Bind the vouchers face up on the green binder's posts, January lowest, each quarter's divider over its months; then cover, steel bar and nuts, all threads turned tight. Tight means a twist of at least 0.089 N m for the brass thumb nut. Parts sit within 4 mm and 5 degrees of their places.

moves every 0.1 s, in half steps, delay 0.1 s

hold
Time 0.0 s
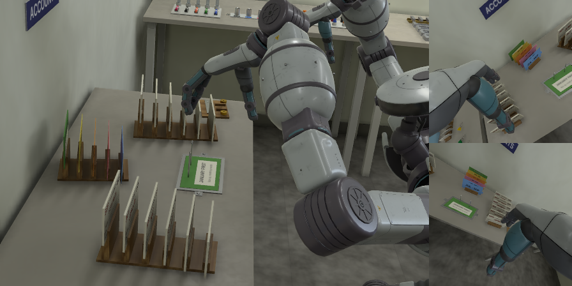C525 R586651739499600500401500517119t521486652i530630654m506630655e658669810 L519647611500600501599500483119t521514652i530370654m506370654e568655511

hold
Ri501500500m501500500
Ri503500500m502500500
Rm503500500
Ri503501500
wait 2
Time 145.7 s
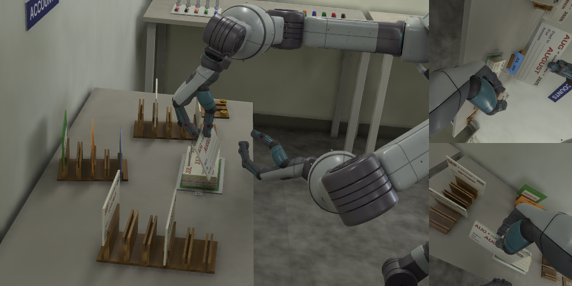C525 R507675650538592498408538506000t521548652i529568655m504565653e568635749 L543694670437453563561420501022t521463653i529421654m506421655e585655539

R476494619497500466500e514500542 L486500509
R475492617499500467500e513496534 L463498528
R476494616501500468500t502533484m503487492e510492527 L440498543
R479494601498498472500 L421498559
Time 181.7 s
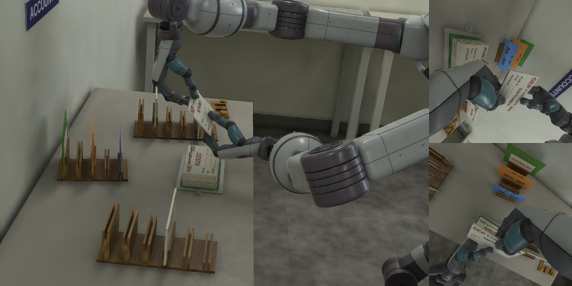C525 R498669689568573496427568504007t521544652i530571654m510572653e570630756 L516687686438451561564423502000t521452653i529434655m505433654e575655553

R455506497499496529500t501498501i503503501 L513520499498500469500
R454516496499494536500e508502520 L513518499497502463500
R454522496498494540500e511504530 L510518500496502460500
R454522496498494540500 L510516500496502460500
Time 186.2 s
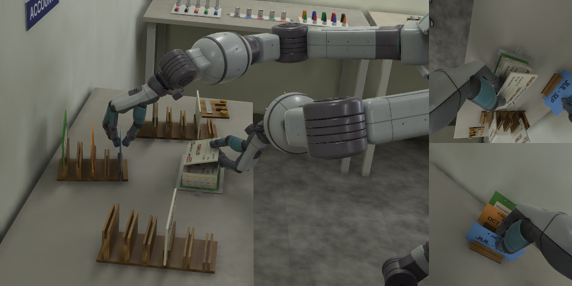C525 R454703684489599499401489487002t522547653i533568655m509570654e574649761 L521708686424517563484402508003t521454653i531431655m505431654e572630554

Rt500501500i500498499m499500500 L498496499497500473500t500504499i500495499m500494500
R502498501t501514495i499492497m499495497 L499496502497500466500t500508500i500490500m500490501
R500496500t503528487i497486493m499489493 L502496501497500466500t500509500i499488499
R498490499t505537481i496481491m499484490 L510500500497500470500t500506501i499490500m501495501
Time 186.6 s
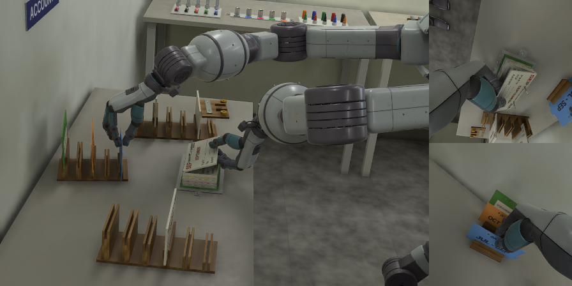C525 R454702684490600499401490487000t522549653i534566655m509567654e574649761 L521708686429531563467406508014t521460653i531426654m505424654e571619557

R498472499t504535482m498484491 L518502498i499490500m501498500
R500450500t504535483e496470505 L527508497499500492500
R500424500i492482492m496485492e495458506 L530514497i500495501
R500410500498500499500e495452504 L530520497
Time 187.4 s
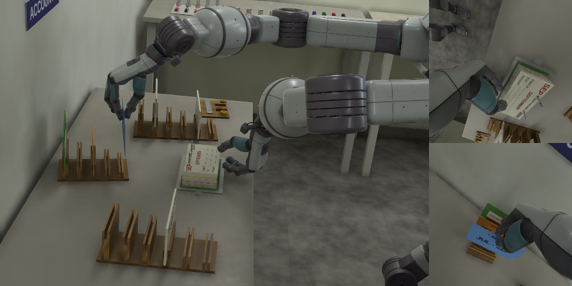C525 R457680684496600499401496488000t521550652i534566655m507567653e572635762 L530714685432539562456410509025t521464653i529416655m506421654e571620556

R565478505501508461500 L518478498502500511500
R569484507502508460500i495480491 L509480501502500521500
R567486506502508460500 L499480502502500531500
R564490507500508458500 L490480500503500537500
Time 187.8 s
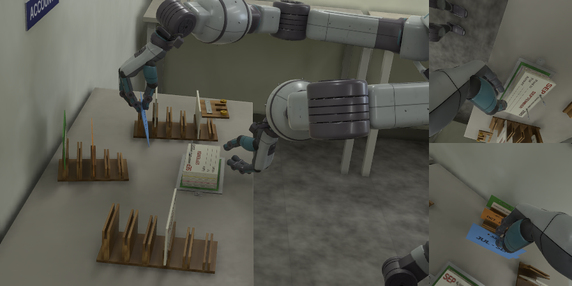C525 R471675686520598500402520494000t522550653i538564654m507567654e572631761 L533710685429532563465407509023t521464653i529420655m506421654e572623554

R567492506502508457500 L487478501505500541500
R569490507502506457500 L487478501505500541500
R569488507503506458500e495488487 L489480502505500541500
R567490509502508460500e494492488 L487480501504500542500
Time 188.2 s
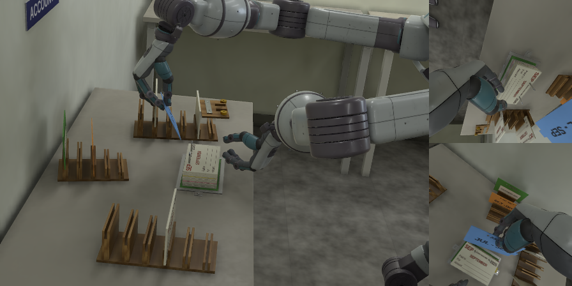C525 R485673687546589498411546498000t522550653i539563654m507567654e571630760 L530704685423511563491401507023t521464653i529420655m506421654e573632552

R563492508501508461500e496494492 L487480501504500542500
R554494507501506464500t505536483i490482491m500483491 L487480501505500541500
R538496505501504474500 L487480501505500541500
R520498502501504486500 L486482499504500542500
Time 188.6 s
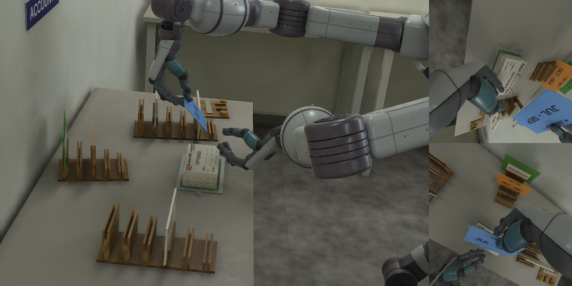C525 R498670689566575496425566503000t521550653i536564654m509567654e571629759 L527699685424488563519402505023t521464653i529420655m506421654e574642551

R509500501t507535483m498484492 L486482499504500542500
L484482501505500541500e505540504
R500500500501500498500 L482480502504500540500
L480480500503500537500
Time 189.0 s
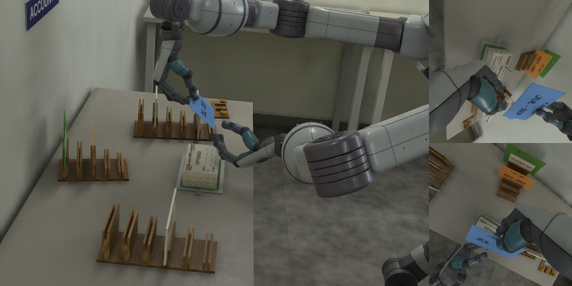C525 R500670689569572495428569504000t520550652i533565654m508567654e571629759 L524694685430466563546411503023t521464653i529420655m506421654e575650552

L477478501503500530500
L473476500503500520500
L469472502
L468470504
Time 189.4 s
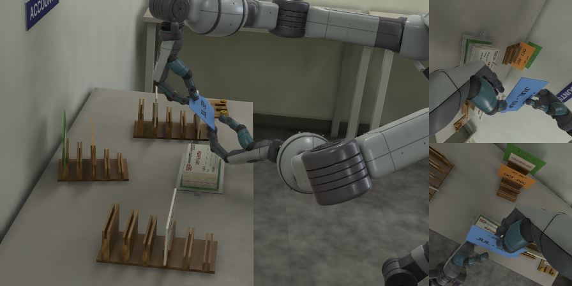C525 R500670689570572496428570504000t520550652i533565654m507567654e571629758 L519689685438453562561421501023t521464653i529420655m506421654e575652552

L473478503
L483486503
L493494500
hold
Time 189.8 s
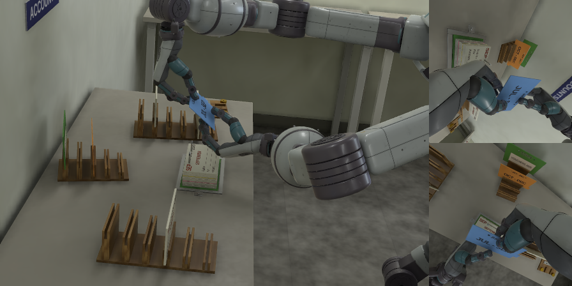C525 R500670689570572496428570504000t520550652i533565654m507567654e571629758 L515685686438453562561421501023t521464653i529420655m506421654e575649552

hold
hold
L503498502494494501500t500496500i500504500m500503500
L505498504490490500500t500495500i500506500m500505500e486486519
L506498505491492499500t500495500i500506500m500505500
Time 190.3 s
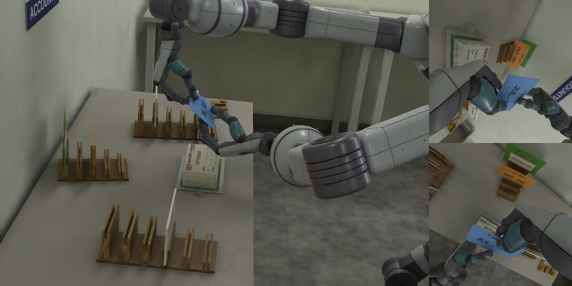C525 R500670689570572496428570504000t520550652i533565654m507567654e571629758 L515684686436454562561421504020t521462653i529422655m506422654e574648554

L503500502495494496500t500495500i500506500m500505500
Lt500495500i500506500m500505500
Lt500495500i500506500m500505500
Lt500495500i500507500m500505500
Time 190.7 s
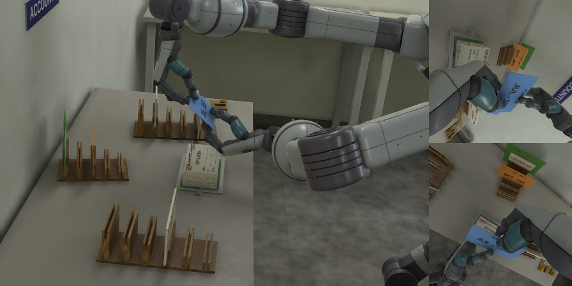C525 R500670689570572496428570504000t520550652i533565654m507567654e571629758 L516684686433457561560420509006t521456653i529430655m506428655e573647555

Lt500495500m500505500
Lt500495500m500505500
Lt501493498i500507498m500502499
Lt502479491i500516493m501505496
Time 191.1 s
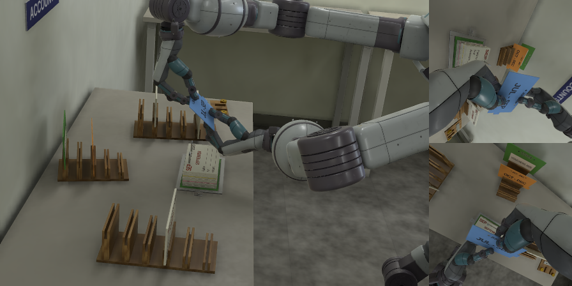C525 R500670689570572496428570504000t520550652i533565654m507567654e571629758 L516685686433457561560420509000t521453654i529434656m506433655e573647555

Lt504466484i499524488m501509494
Lt505463482i498525487m501511494
Rt505519493i498489496m500491496 Li498526487m500512494
Rt499500500i500499500m500499500 L502500501499500502500
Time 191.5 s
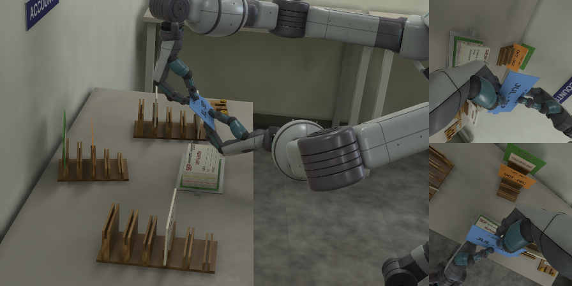C525 R500670689570572496428570504000t520550652i533565654m507567654e571629758 L516684686433457561560420509000t522451653i531436655m506433654e573647555

Rt500499500i500501500m500501500
L500500500500500500500
R496496499t501501499i499501499m500501499 L503504500501500498500
R489490502t501500500i500501500m500501500 L508508499
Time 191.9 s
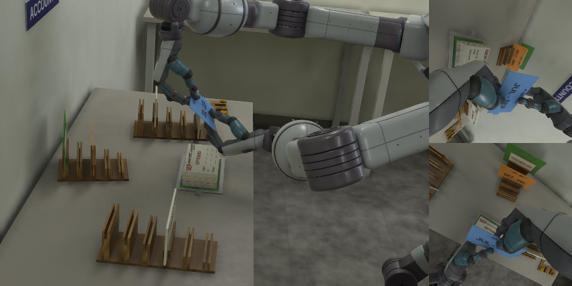C525 R500670689570572496428570504000t519547653i533567655m508569654e571629758 L516684686434457561560420509000t521451653i529435655m505434654e573647555

R478484514501498506500t501496500i500505500m500505500 L513514499500500493500
R471484533499498514500t501492500i500510500m500508500 L516518499500500483500
R471490558500498524500t501493500i500508500m501506500 L516520499500502473500
R474500580499498532500t501496500 L512520501500502466500
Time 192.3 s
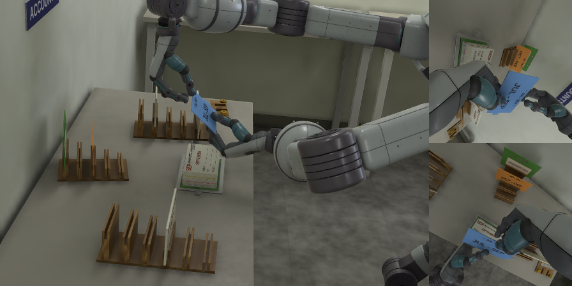C525 R495667693565576496424565504011t521542653i533573654m508575654e572628761 L518688686430462561553416509000t521451653i529435655m505434654e573647554

R475508593499496539500m501500500e546506594 L507518500499502460500
R476512599500496542500e554508600 L506518499500502458500
R476512599500496542500e561508600 L506518499500502458500
R477512597500496542500 L506520499500502458500
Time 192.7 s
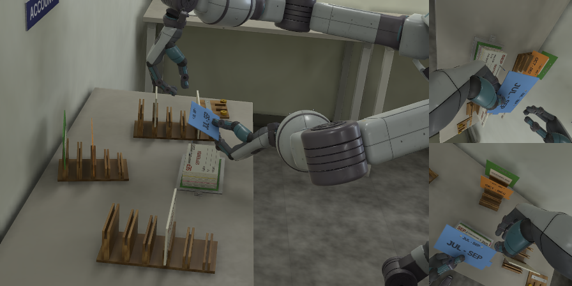C525 R489669711544590498410544501015t521540653i533576655m509576654e582629780 L520693686424481562529405507000t521451653i529435655m505434654e573640552

R476512596500496542500 L506520499498502459500
R476512596500496542500 L504518498498502459500
R477516597501496540500 L503518500499502460500
R477516597500496542500e572524574 L503520500499502460500e496444505
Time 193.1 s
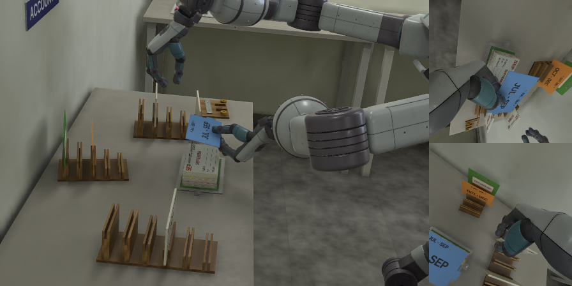C525 R483672730517599499401517498015t521540653i533576655m509576654e594634797 L521697686422503563502400507000t521451653i529435655m505434654e573631552

R477518597500496542500e576524569 L503518500500502466500e495448506
R477520597498496540500e575528564 L503510500499502474500e499460509
R480530586499496536500e567532551 L500506500499500484500e498478503
R483542569499498529500
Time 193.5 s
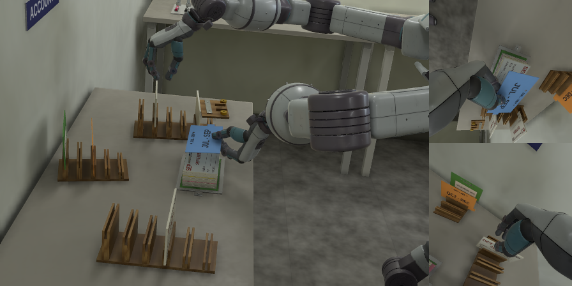C525 R477675749489599499401489495015t521540653i533576655m509576654e609639810 L522701686425519563481402506000t521451653i529435655m505434654e572624553

R490546542500498520500
R493538520500500510500
R498524503
hold
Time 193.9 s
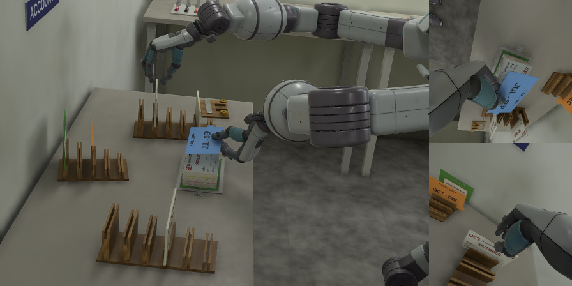C525 R474683757478597499403478494015t521540653i533576655m509576654e613644812 L521701686425520563479402506000t521451653i529435655m505434654e572624553

hold
hold
hold
R499508502 L501504498500500497500
R499516502 L500508497499500494500
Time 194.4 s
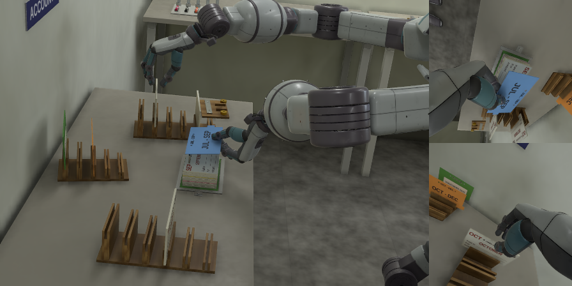C525 R474684757478597499403478494015t521540653i533576655m509576654e613644812 L522701686425520563479402506000t521451653i529435655m505434654e572623553

R499526502 L497512498497500490500
R497530500 L495514496495500489500
R500532500500500497500 L497516498
R500528500 L498516499
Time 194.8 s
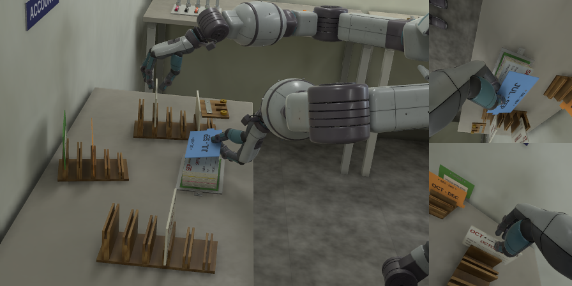C525 R474689757478597499403478494015t521540653i533576655m509576654e613646812 L521704685426526563474404508000t521451653i529435655m505434654e572622554

R500516500500500500500 L498514503
R500508500 L496510505
L496508505
R500500500 L498506503
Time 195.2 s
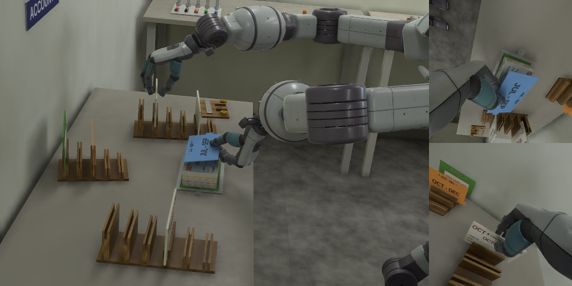C525 R474692757478598499403478494015t521540653i533576655m509576654e613647812 L521707685427526563473404508000t521451653i529435655m505434654e571623555

L499506502
L501506498
hold
hold
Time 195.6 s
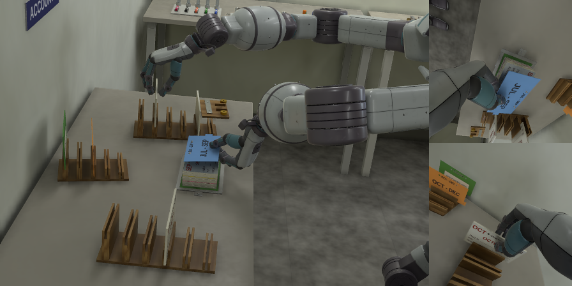C525 R474692757478598499403478494015t521540653i533576655m509576654e613647812 L521708685427526563473404508000t521450653i529435655m505434654e571624555

hold
hold
R498500499500500493500t500502500i500496500m500497500 Lt502481493i500514495m501505498
R496500499501500486500t500504500i500495500m500496500e479484488 L500500500497500500500t501500500i500501500m500501500
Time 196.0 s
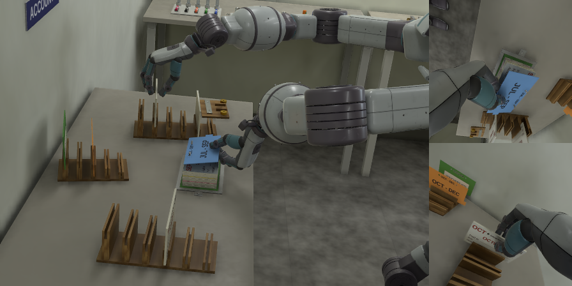C525 R474692757478598499403478494015t521540653i533576655m509576654e613647812 L521708685427526563473404508000t521451653i529435655m505434654e571624555

R494500498501500481500i500495500 L500500500498500499500t500501500i500499500m500499500
R494500501502500484500t500504501i500494500m500496501 L500502500
R497500500501500488500i500495500m500496501 L500502500501500491500t500500499i500499499m500499499
Rt500504500i500494500m500495500 L500500500500500483500m500499499
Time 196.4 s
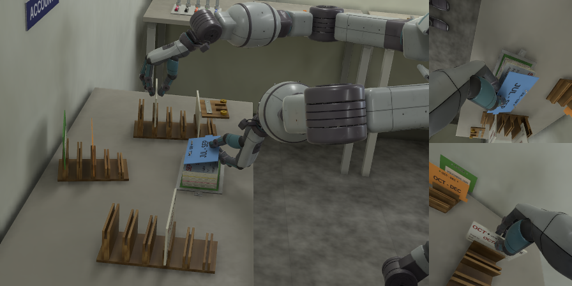C525 R474692757489599499401489494005t522544653i533569655m509571655e608644808 L521708685427527562473404509000t521453653i529433655m505432654e571623555

Ri500497500m500494500 L502494501499500477500t500504500i499495500m500495500
Rt501515495i499493497m500494497 L507496500498500476500t500509500i500488500m500491501
R502496501t503528489i497487494m499489494 L517496500498500482500t500511500i500487500m501489501
R500488500t505539481i496482491m498485490 L527502497t500507500i501492499m501493500
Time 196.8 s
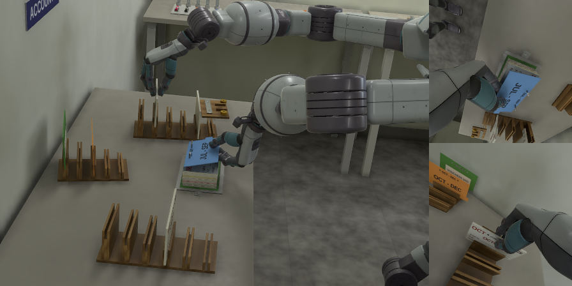C525 R474692757491600499401491494000t522546653i534566655m509567655e608644808 L522708685431538562459409509013t521459653i529426655m505426654e571617557

R501470496t505537482 L531508495i501497500m501497500
R499452487t505537483i495481492m499484491 L528514495
R501436468 L523522499
R503432448i495481491e479470488 L520526500t500499500
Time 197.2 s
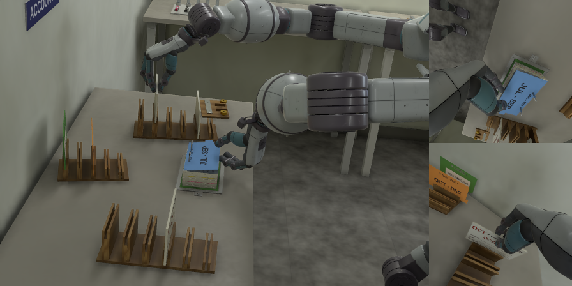C525 R474686756491600499401490494000t521548653i532567655m508567654e607642808 L528710685432539562457410509022t521464653i530422654m506421654e571619556

R509440430500500493500e471470479 L521512498
R514450419501500486500e461470469 L524494498500500503500
R523466410500502476500e448472455 L520480500500500510500e502496494
R529480408500504466500e441472445 L510480500502500518500e503506492
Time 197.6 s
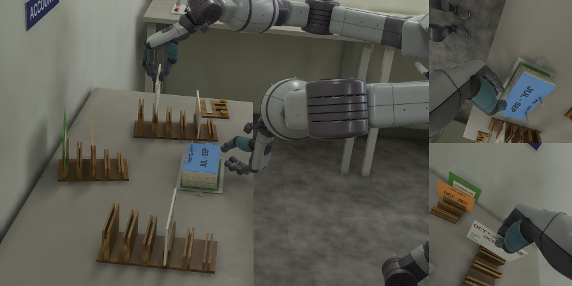C525 R476674742496600499400496495000t521548653i528567655m510566654e600636802 L532711685432538562458410509022t521463653i530421655m506421654e571620555

R534490408501506461500e437474437 L499480502503500527500
R534496408500504458500e437474433 L491482499504500535500
R534494408500504458500 L488480499505500541500
R535496407502504457500t504536483i500479490 L488480499504500542500
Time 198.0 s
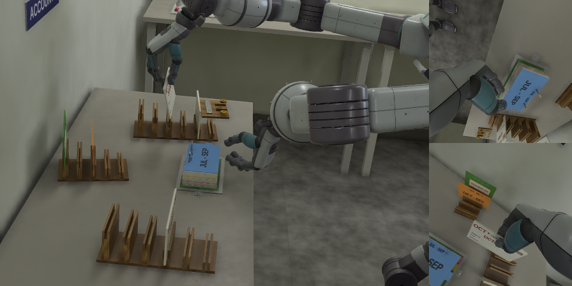C525 R484673724522597499403522498000t521548653i528567655m510566654e588631789 L531706685426523563477403508022t521463653i530421655m506421654e572626552

R536494405500506458500 L489480502504500542500
R537496408499506457500 L489480502504500542500
R535498410499506457500i504478491 L487482501505500541500
R534498411500504458500e453492412 L487482501505500541500
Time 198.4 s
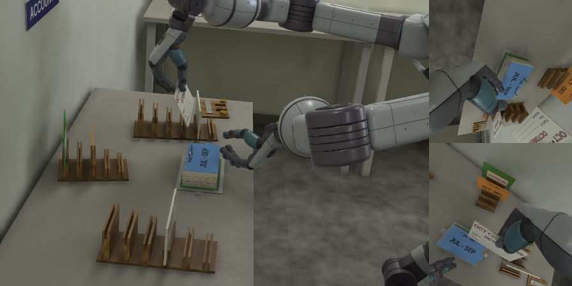C525 R493671705549587497413549502000t521548653i525567654m509566654e577630773 L529701685423500563505400506022t521463653i530421655m506421654e573636551

R531498419501504464500e461492420 L486482499505500541500
R525498434501502471500e469496433 L486482499504500542500
R518500458500502480500 L486482499504500542500
R508500481t503536483i502478490m497484491 L486484502504500542500
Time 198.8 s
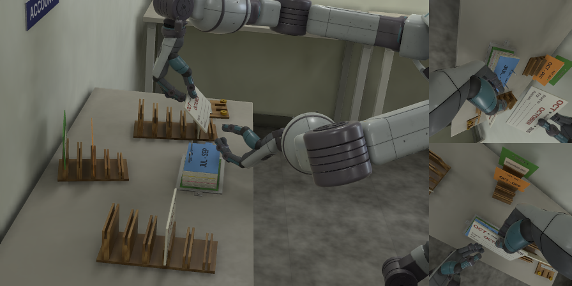C525 R500670690567574497426567504000t521548653i526566655m510566654e571629759 L526696685426478563532405504022t521463653i530421655m506421654e575646551

R502498497 L483482503505500541500
Ri500479490 L482480502505500538500e503530507
Ri496484493m504486493 L477478501503500530500
Ri494487494m505487493 L473476500500500520500
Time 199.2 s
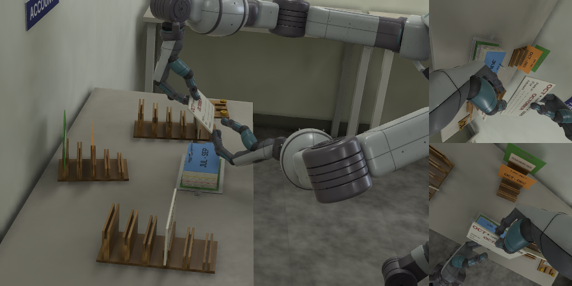C525 R501670689569572496428569504000t520546653i538564654m503566654e571629759 L522691685435457562556417502022t521463653i530421655m506421654e575652552

Ri493490495m503485492 L469474502
Ri495486494m499483491 L469470502500500503500
Ri495484493m498482490 L473476503
L482486502
